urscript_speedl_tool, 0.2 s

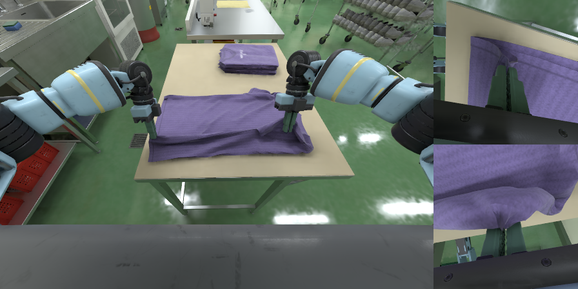R 260 410 359, 1 90 -43, 100 0 4, 5. L -237 431 345, 1 93 -37, -5 37 93, 2. Base. Head 0 55. Camera 1288, 0 82 57, 100 0 0

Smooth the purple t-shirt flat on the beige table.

speedl(in_tool([0.100, -0.006, 0.072, 0.01, -0.11, 0.00]), a=5) # right
rq_move(255) # right
speedl(in_tool([-0.008, 0.052, 0.042, 0.20, 0.04, 0.08]), a=5) # left
rq_move(244) # left
set_base([0.000, 0.000, 0.00])
set_head([0.00, 0.00])
